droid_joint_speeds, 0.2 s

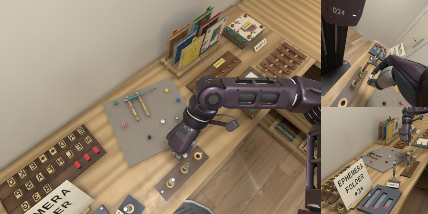R joints 96 44 -95 112 128 -69 -46, 360 -54 168, -18 -8 -98, -34 94 -1, 4, tips 13 28 105, 13 52 106, 5 37 57, -8 34 52, -18 34 47. Torso joints 614. Camera 269 70 737, 39 -18 -90, -37 -93 3

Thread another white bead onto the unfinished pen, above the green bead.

[-0.01, 0.03, 0.03, 0.20, -0.01, 0.04, 0.09, 1.00, 0.000, 0.000, 0.000, 0.000, 0.000, 0.000, 0.000, 0.000, 0.000, 0.000, 0.000, 0.000, 0.000, 0.000, 0.000, 0.000]
